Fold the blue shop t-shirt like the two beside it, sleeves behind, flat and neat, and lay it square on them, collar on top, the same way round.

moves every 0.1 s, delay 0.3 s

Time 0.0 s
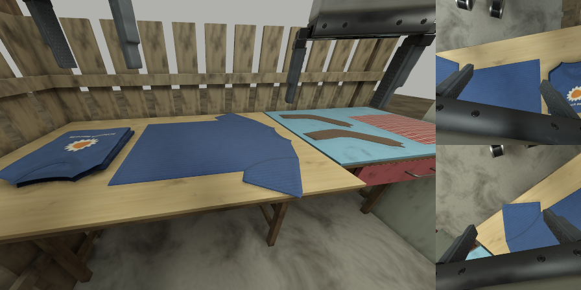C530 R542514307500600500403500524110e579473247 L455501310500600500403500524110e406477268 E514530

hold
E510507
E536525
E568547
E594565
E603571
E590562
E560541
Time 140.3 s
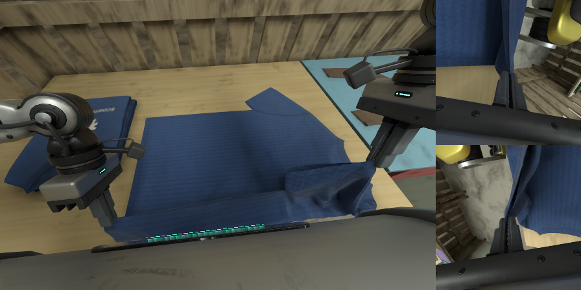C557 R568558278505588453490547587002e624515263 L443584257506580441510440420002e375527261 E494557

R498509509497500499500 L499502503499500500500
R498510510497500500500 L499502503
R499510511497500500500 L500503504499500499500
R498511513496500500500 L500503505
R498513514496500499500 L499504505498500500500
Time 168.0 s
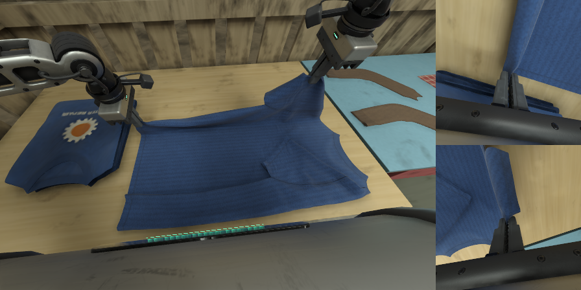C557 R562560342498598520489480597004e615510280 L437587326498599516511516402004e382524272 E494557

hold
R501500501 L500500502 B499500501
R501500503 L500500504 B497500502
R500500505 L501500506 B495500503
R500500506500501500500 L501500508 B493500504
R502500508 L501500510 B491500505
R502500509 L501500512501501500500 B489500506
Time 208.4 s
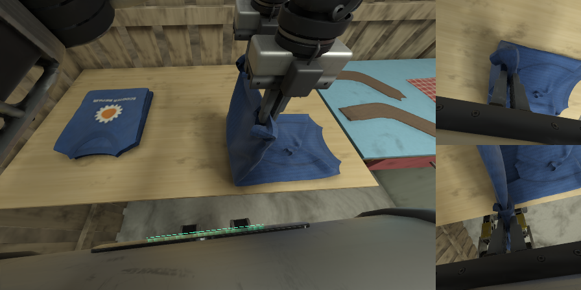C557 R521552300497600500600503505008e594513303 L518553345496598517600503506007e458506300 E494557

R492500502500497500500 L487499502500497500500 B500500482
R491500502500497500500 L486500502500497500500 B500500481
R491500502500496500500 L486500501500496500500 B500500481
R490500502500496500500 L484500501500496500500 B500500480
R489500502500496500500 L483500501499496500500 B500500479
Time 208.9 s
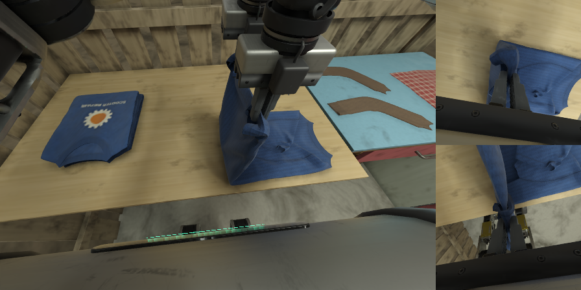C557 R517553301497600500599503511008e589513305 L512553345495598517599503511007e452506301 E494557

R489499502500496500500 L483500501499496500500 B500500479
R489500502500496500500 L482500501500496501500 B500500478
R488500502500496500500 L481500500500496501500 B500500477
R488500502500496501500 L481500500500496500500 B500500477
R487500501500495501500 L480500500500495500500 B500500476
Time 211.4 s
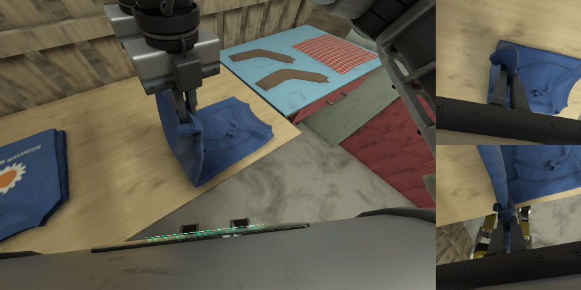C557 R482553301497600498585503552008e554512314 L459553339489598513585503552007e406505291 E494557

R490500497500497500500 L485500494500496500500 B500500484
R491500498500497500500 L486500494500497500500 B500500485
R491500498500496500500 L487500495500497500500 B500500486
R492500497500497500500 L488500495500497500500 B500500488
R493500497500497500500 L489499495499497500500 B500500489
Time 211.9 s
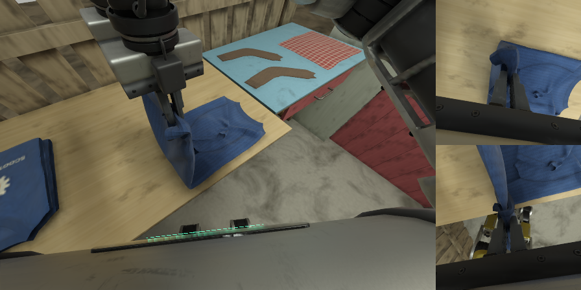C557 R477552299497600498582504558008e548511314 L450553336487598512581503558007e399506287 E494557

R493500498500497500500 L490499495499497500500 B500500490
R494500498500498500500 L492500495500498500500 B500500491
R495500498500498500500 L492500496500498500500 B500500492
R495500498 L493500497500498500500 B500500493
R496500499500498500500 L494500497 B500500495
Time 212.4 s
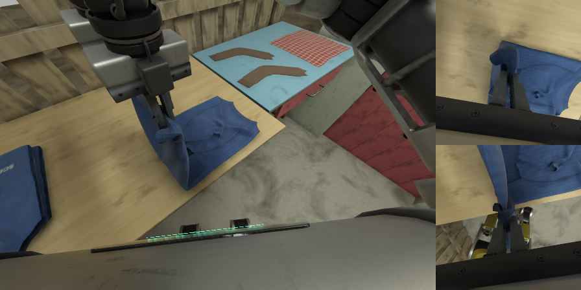C557 R473552298497600498578504562008e544511313 L445553333487599511578503562007e395506283 E494557

R496500499 L495500497500499500500 B500500496
R497500499500499500500 L496500498
R498500499 L497500498500499500500
R498500499 L497500499
R498500499500499500500 L497500499
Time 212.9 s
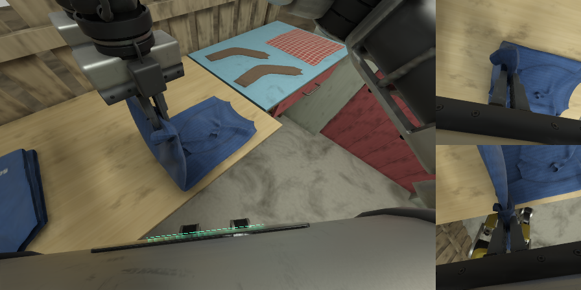C557 R471553297497600498577504564008e542511313 L441553331487599511576503565007e392507281 E494557

hold
hold
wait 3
R502502502499500501500 L502502502499500501500
R505504503499500502500 L505503504498500502500
R507505505498500503500 L507505505497500502500
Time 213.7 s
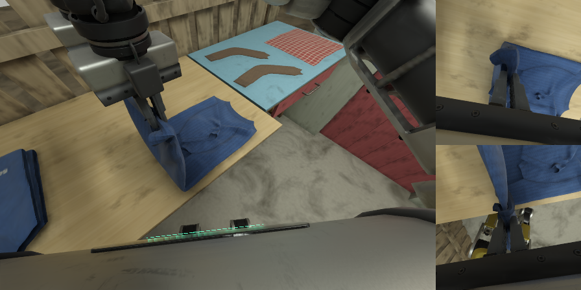C557 R470553297497600498576504565008e541511313 L440553331487599511576503565007e392507280 E494557

R508506506497501503500 L508506506497499502500
R509507506497501503500 L509507507497499503500
R510508507497500504500 L510508508496500504500
R510509508497500504500 L511509508496500504500
R511511508496500504500 L511509509496499504500
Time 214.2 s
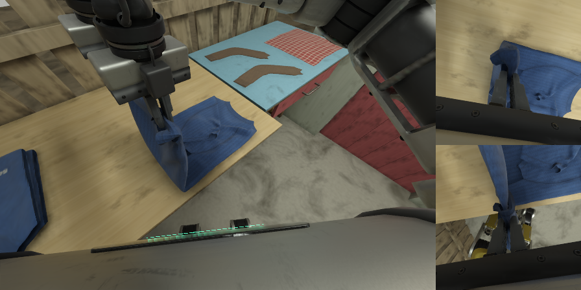C557 R473555299493600494576509564008e548515315 L444555334483598506575508565007e398507286 E494557

R512512509496500505500 L511510509496499504500
R512512510496501505500 L512512510495499504500
R512513510496501505500 L513514510495499504500
R513514510496500505500 L513514510495499504500
R513515510496500505500 L512515510495500504500
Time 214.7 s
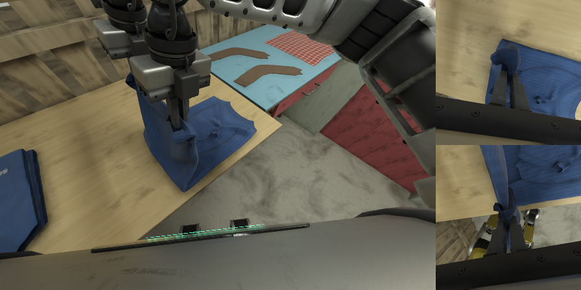C557 R479561304485598487575520563008e559523315 L449561338476597498573519565007e409508294 E494557

R513515510496500505500 L512515510495500504500
R512515510496500505500 L512515510495499504500e529505510
R512515510496500505500 L512514510495499504500e532502509
R511514510496500504500 L512514509495500504500e531505507
R511513509496500504500 L511514509496500503500
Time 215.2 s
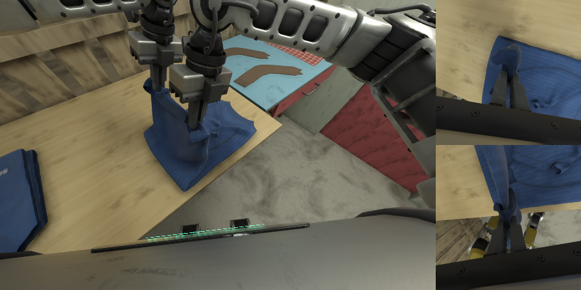C557 R486569309476595480573531561008e571531313 L456569344469594488571531564007e424512300 E494557

R509512508497500504500 L509513508496500503500
R509511507497500504500 L508511507496500503500
R508510507497500503500 L508511507497499503500
R507510506498500503500 L507510507497499503500
R506508505498500503500 L506508505497500502500
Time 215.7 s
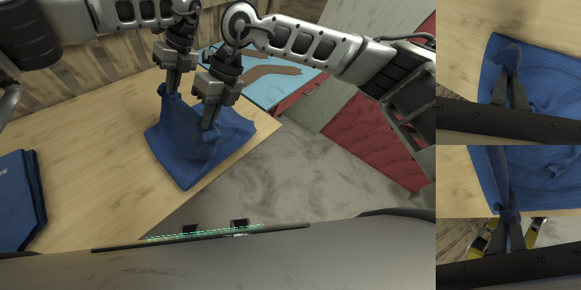C557 R492576314468591474570541558008e579538310 L462576349463591479568541561007e439518304 E494557

R505506504 L505506503
R503503503499500501500 L502503502500500501500
hold
hold
L500500500
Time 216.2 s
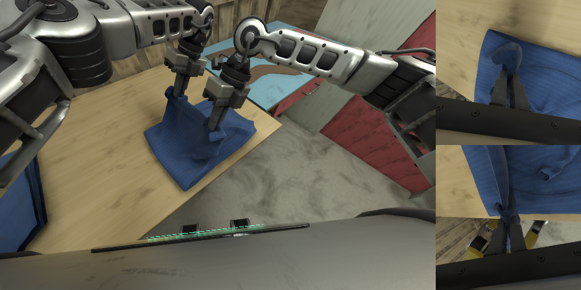C557 R495580317464589470568547557008e582541308 L465580351460588475566546559007e450523304 E494557

hold
hold
L500500500499500500500
hold
hold
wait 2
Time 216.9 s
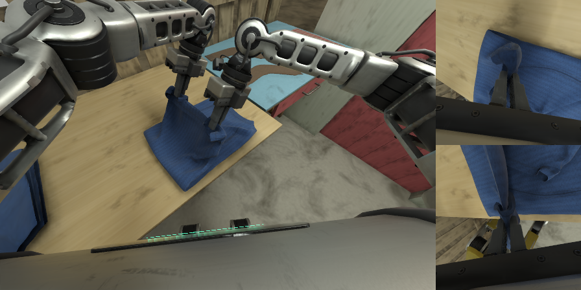C557 R495580317464588470568547557008e582541308 L465580351460588475566547559007e451523304 E494557

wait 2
R499500498 L499500498 B501500499
R498500497 L498500496 B503500497
R498500496500499500500 L498500495500499500500 B504500494
R499500494 L498500494 B506500492
R498500492500499500500 L497500492500499500500 B507500490
R496500492500498500500 L495500490500499500500 B508500489
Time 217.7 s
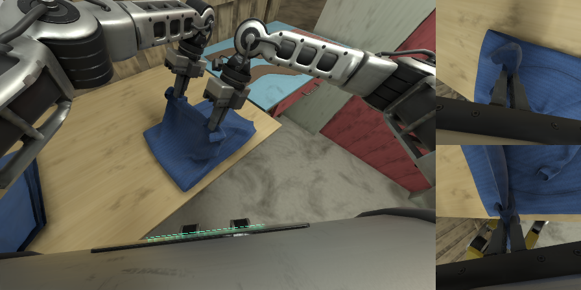C557 R495580316464588470568547557008e582541308 L465580350460588474565547559007e448522304 E494557

R495500491 L493500489500498500500 B509500488
R495500490500498500500 L492499487500498500500 B510500487
R494500489 L492500487499498500500 B510500486
R493500489499498500500 L491500487499497500500 B510500486
R493500489499497500500 L490500487500497500500 B510500487
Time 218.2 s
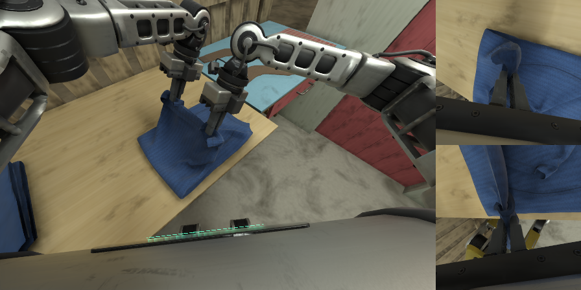C557 R493580311465589469566547559008e581541309 L462580344461588474564547561007e438520304 E494557

R494500490500497500500 L490500487500498500500 B509500488
R494500491500497501500 L491500487500498500500 B508500488
R494500492 L492499489499497500500 B507500490
R495500493500498500500 L492500491 B506499492
R495500495500498500500 L493500493500498500500 B505499494
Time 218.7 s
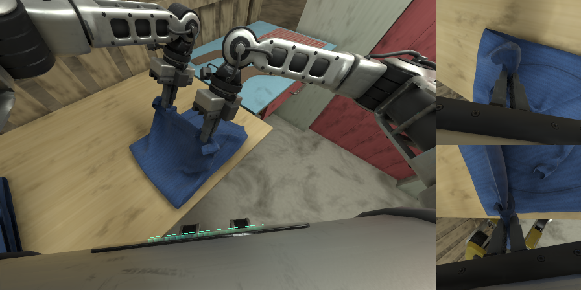C557 R489580306466588467563547562008e578542310 L457580337462588472561547564007e428518302 E494557

R496499496500498500500 L494500494 B503500496
R496500498 L495500496500499500500
R496500499500499500500 L495500498
L497499499500499500500
R499500500
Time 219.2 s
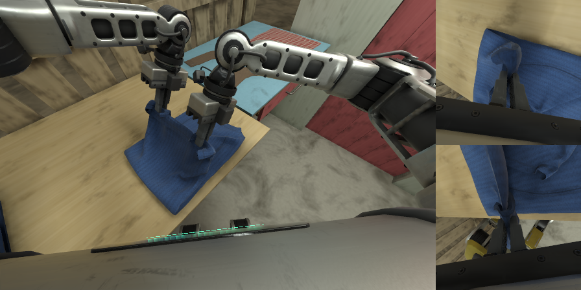C557 R487580303468588466561547564008e575542311 L453580334463588471559547566007e423517301 E494557

L499500500
hold
hold
hold
hold
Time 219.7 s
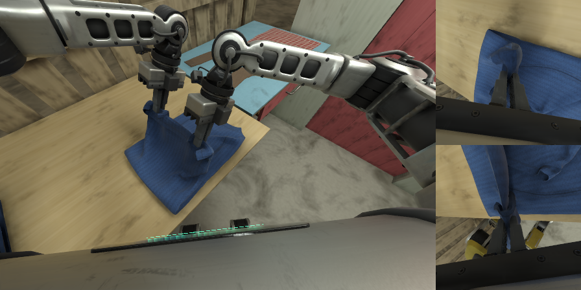C557 R486580303468588466561547564008e574542311 L452580334463588470558547567007e421517301 E494557

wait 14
R502500502 L502500502
R504500504499500501500 L504500504501500501500e507495501
R505499506 L505500505502500501500e508493501
R506499507499500501500 L506499507503500501500e509493501
R507499508499500501500 L507499508503500501500
R508499508498500502500 L508499509503500501500
R509499509 L508499509503500501500
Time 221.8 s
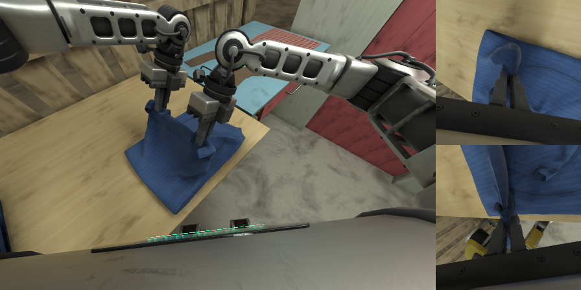C557 R487580305467588465560548564008e576542310 L454580335463588472558546568007e425515301 E494557

R509499509499500501500 L508499508503501501500
R508499508498499501500 L508499508503501502500
R507500507 L507499507503500502500
R505500506499500501500 L505500506
R504500505 L504500505501500500500
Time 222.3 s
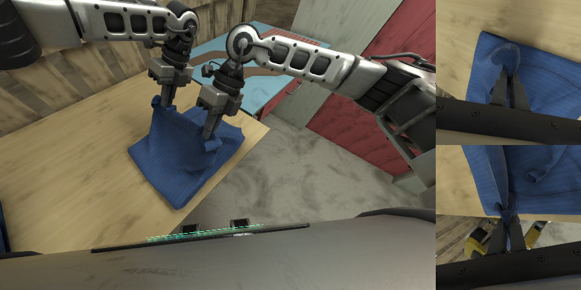C557 R492580309465586463559551562008e580543309 L458580340461589478558543570007e431515302 E494557

L502500503501500500500
hold
hold
hold
hold
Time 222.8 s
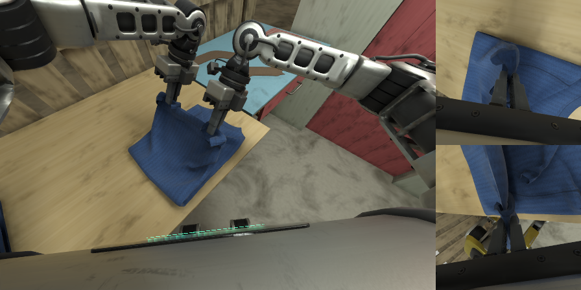C557 R494580312464585462558553562008e581543308 L460580342460589480557542571007e433515303 E494557

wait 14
R501501501499500501500 L501501501
R502503502 L503503502
R503505503499500501500 L504505503501500501500
R504505503499500501500 L503506504
R504506504498500502500 L504507504501500501500
R504507504498500502500 L505507505501500501500
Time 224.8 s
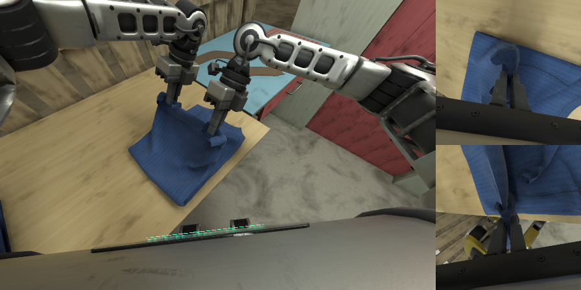C557 R495581312463584461558554562008e582544308 L461580343460589480557541571007e435516303 E494557

R505509504498500502500 L505508505502500501500
R505509504498500502500 L505509505
R505510505498500502500 L506510506502500501500
R505511505498500502500 L506511507
R506511506498500502500 L506511507502501501500
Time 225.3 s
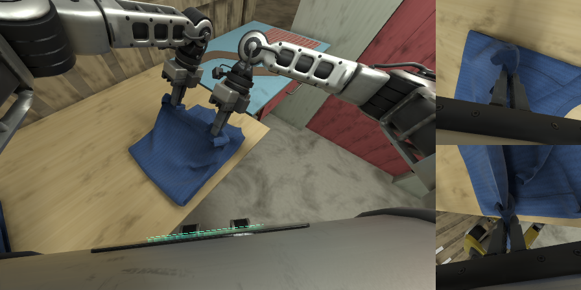C557 R497585314461582458556558560008e584547306 L463584346458589483556541572007e439519304 E494557

R506511506498500502500 L506512507502501502500
R506512505498500502500 L506512506
R506513505 L506513506501500501500
R505513506498500501500 L506513506
R505513505498500501500 L506513506501500501500
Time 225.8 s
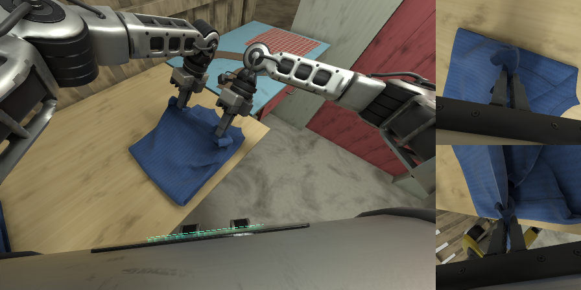C557 R500591317458579455554562557008e585550304 L467591349456588486556540573007e446524304 E494557

R505513505499500502500 L505513506
R505513505 L505512506501500501500
R505512505499500501500 L505512506
R504511504498500501500 L505511505
R504510503 L504510504501500500500
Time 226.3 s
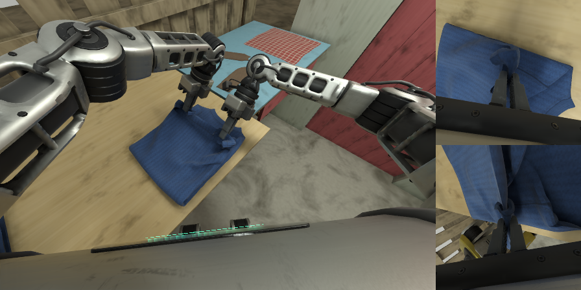C557 R503598320456576453552565556008e585553303 L470598352455588486555540574007e455531303 E494557

R503509503499500501500 L503509504
R503507503 L503508503501500501500
R502506503 L503506502
L501504501
L500501501
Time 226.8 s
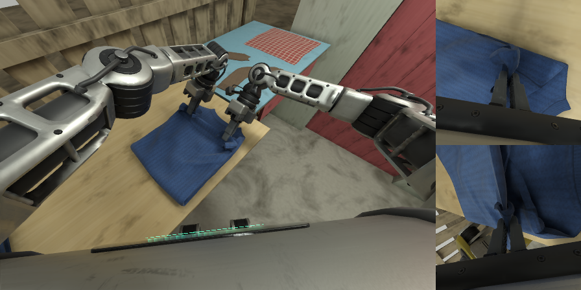C557 R505603322454574451551567554008e584555302 L472603355454588487555539574007e463537301 E494557

R500500500
hold
hold
hold
hold
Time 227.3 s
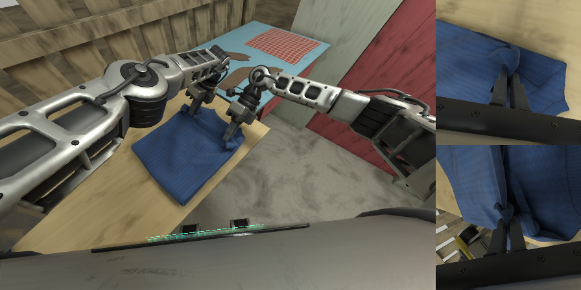C557 R505604323454574451551567554008e584556302 L472604355454588488554539574007e466539300 E494557

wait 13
R500499500500500500527 L500500500500500500529
hold
R501498500 L500499500
R501498501 L500498500
R501498501
R500498501 L500499500
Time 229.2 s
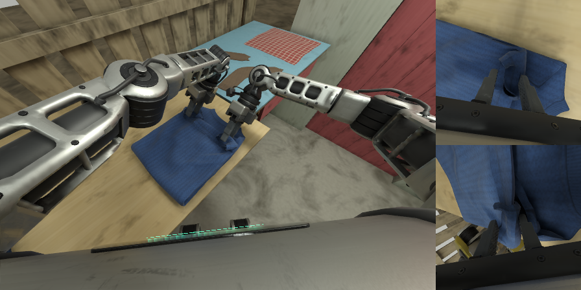C557 R506604323454574451551567554035e584555302 L472604355454588488554539574036e466539300 E494557

R500498500 L500499500
R500498500 L500499500
hold
hold
hold
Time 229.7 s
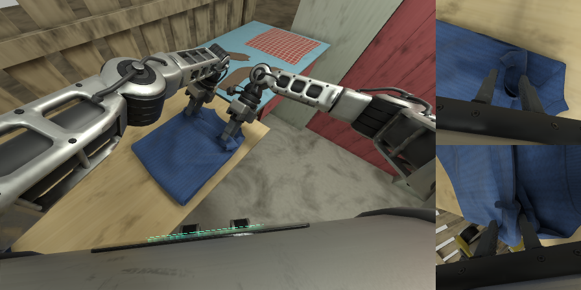C557 R506603323454574451551567554035e585555302 L472604355454588488554539574036e465538300 E494557

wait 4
R499499500502500499528 L499499500501500499526
R499498499504500497500 L499498499502501497500
R499498499505500495500 L498498499502501496500
R499498498505500495500 L499499498502501496500
R499499498505500495500 L499499498502501496500
R499499499506500495500 L498498498503501496500
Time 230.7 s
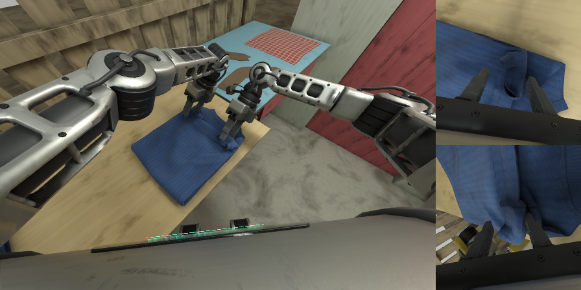C557 R505602323456578454553563557063e585554303 L472603355456589490556536574062e458534302 E494557

R498499499506500494500 L498499498503501496500
R499499499506500494500 L499500499503502495500
R499500499506500494500 L499500499503502495500
R499501500507500494500 L499500499503501495500
R499501499508500493500 L499501499503501495500
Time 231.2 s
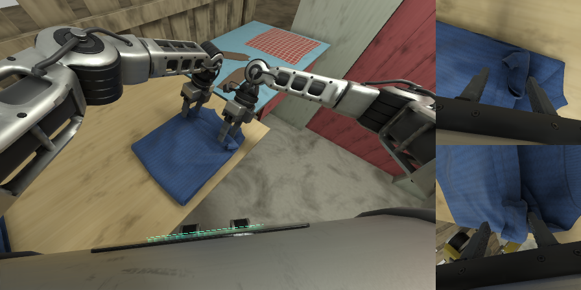C557 R505602322465586463559551563063e585551304 L471603354462592496560528575062e446529304 E494557

R500501499508500492500 L498502499503502494500
R500502500509500491500 L498502499504502494500
R499503500509500491500 L498502499504501494500
R499503500509500492500 L499503500504501494500
R500503501509500491500 L499504500504502494500
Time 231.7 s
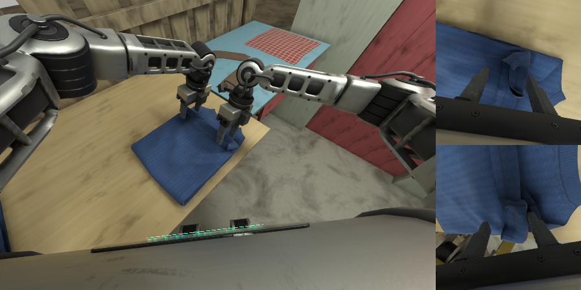C557 R505602322477594476565533569063e583548306 L470603353472596502565517574062e436526304 E494557

R501503501509500491500 L499504500504502494500
R501503501509500491500 L500503501504501494500
R501503502509500492500 L501503502505501493500
R501503502508500493500 L501503501505502493500
R501504501507500493500 L500503501504502493500
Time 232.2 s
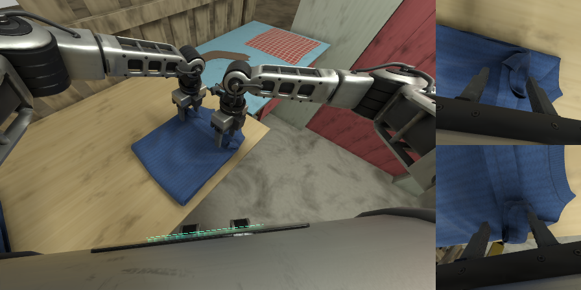C557 R505604322493599493568510572063e578545309 L470605353483598511568504573062e428526303 E494557

R501503502507500493500 L501502502504501493500
R501503502507500493500 L501502503505501493500
R501502502507500494500 L502502502505502493500
R502501501506500495500 L501501501503501494500
R502501501504500496500 L501500501502501496500
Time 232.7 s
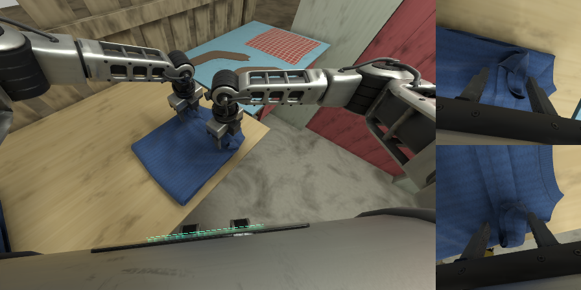C557 R505606323507599507568490572063e572544311 L470606354496598520569488571062e420526301 E494557

R502501502 L502500502
R502500503 L503500503500500499500
R504500504 L505500504
R505500505 L505500505
R505500505 L506500506
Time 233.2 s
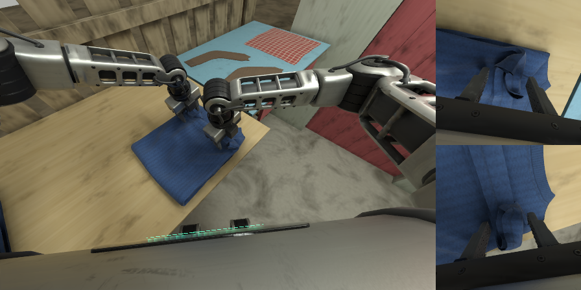C557 R506606324514598515567480571063e570543312 L471607355504597524570480569062e417527300 E494557

R505500506 L506500507
R506500507 L506500507
R506499507 L507500507
R506499507 L507500507
R507500507 L507500507
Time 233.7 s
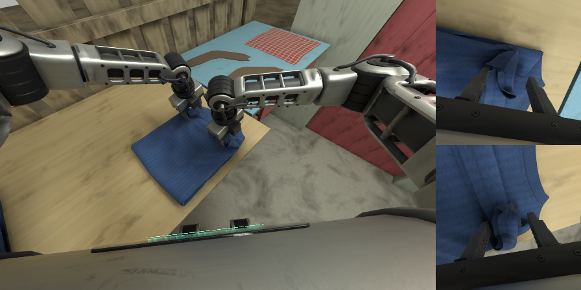C557 R509606327514598515567480571063e572543311 L474607358505597524569480569062e421529301 E494557

R507501507 L507500508
R506500506 L507500507
R504500504 L504500504
hold
hold
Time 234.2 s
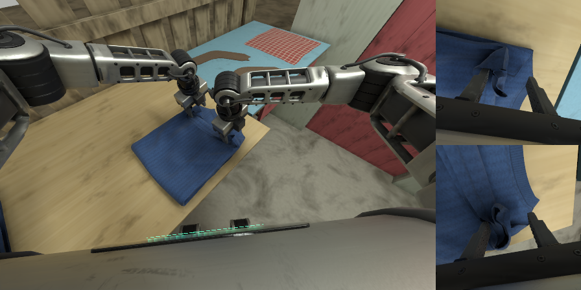C557 R512606331514598515567480571063e575542311 L478607363505597524569480569062e427530302 E494557

hold
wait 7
R502500503 L502501503
R505500505 L505501506
R506501507 L507501507
R506501508 L507501507501500500500
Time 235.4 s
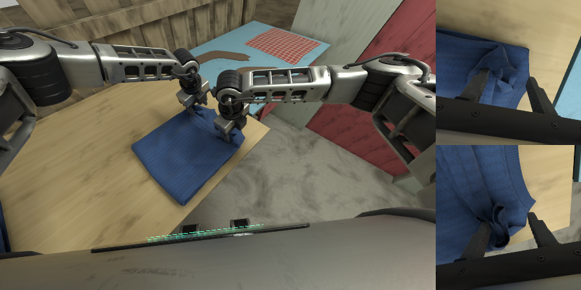C557 R513606331514598515567480571063e575542311 L479606363505597524569480569062e427530302 E494557

R507501508 L507501507
R508500508 L508501508
R507500508 L508501508
R506501508501500499500 L507502508
R506501507 L506501507
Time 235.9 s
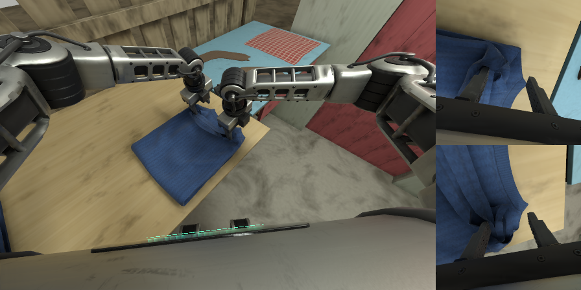C557 R516607335514598515567480571063e578541310 L483607367505597525569479569062e434532303 E494557

R506501506 L505501506
L503501503
R501500501
L500500500
hold
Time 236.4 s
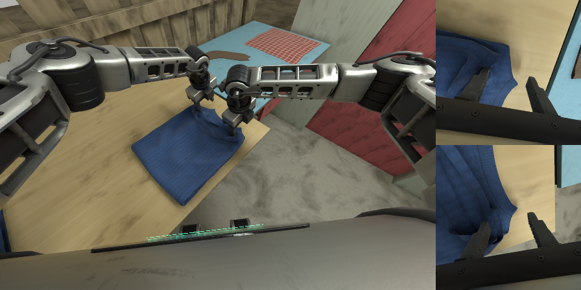C557 R519607339515598516567479571063e579541309 L486608371505597525569479569062e439534304 E494557

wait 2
R501500501 L501500502
R502500502 L502500503
R502500503 L503500503
R502500503 L504499503
R503499503 L503499504
R503499504 L503499504
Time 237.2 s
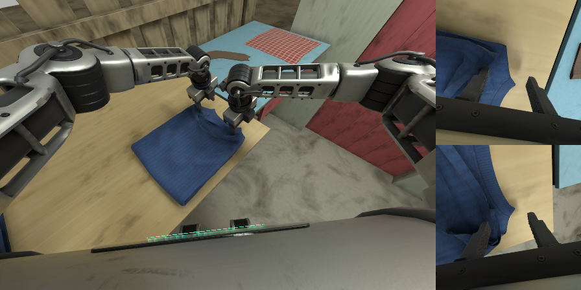C557 R520607340515598516567479571063e580541309 L486608372505597525569479569062e441535304 E494557

R503500504 L504499503
R502500503499500501500 L503499503500499501500
R502499502 L503498503
R502498502 L503498503500500500500
R502496502 L502496502
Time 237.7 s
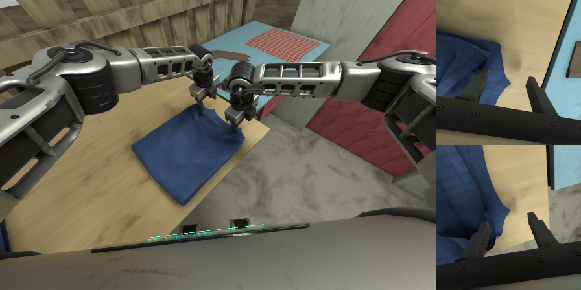C557 R522607342514598515567479571063e581541309 L488607373504597525569479569062e445535304 E494557

R502494502 L502493501
R502491502 L503489501
R502488502 L503487501
R502486501 L502486501
R501485501e502489501 L502485500
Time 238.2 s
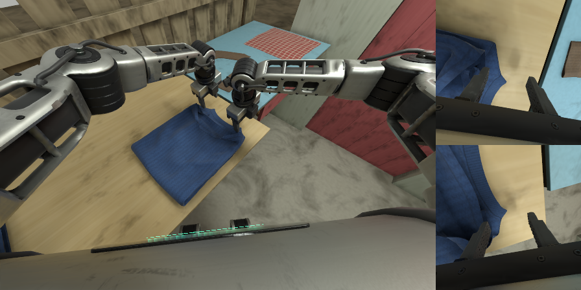C557 R523605343514598515567480571063e582539309 L490605375504597525569480570062e447534304 E494557

R499486500 L499485500499500500500
R496487499 L496487499498500499500
R490487496499500501500 L488487497496500498500
R484487493 L481486496496500498500
R479487490499500501500 L474487495496500498500
